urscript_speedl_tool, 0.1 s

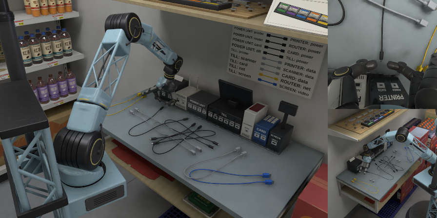R 12 807 1514, -18 98 10, -85 -20 48, 22, tips 0 -24 158, 30 125 157, 0 22 160, -30 125 157. Base. Camera 851, 1 49 87, 100 -2 0

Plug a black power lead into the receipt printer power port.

speedl(in_tool([0.027, 0.004, 0.012, 0.00, 0.00, 0.00]), a=5)
rq_move(218)
set_thumb([0.000, 0.000, 0.000])
set_index([0.000, 0.000, 0.000])
set_middle([0.000, 0.000, 0.000])
set_ring([0.000, 0.000, 0.000])
set_base([0.000, 0.000, 0.00])
